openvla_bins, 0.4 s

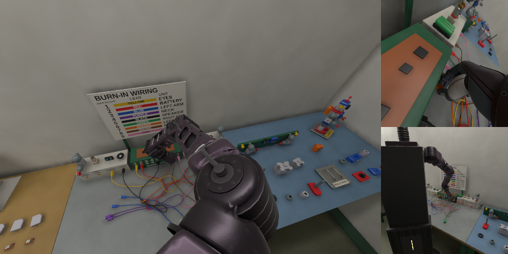R -124 205 833, -18 66 73, 97 0 24, 5, tips 13 29 104, 20 46 106, 6 47 105, -9 36 47, -18 35 43. Base. Head -60 46. Camera 794, 0 -69 -72

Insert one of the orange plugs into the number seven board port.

124 124 133 128 128 128 0 128 128 128 128 128 128 128 127 127 128 128 128 128 128 128 128 128 128 128 128
